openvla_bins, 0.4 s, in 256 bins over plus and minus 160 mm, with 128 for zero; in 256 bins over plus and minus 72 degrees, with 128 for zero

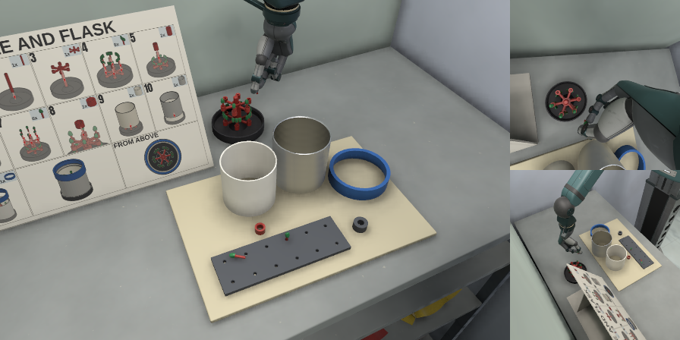R 16 -161 800, -29 93 22, 38 -10 92, 3, tips 21 22 125, 20 39 114, 6 40 64. Base. Camera 573, -1 -70 -72

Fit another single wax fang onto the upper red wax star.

121 128 154 128 156 158 3 128 128 128 128 128 128 128 128 128 128 128 128
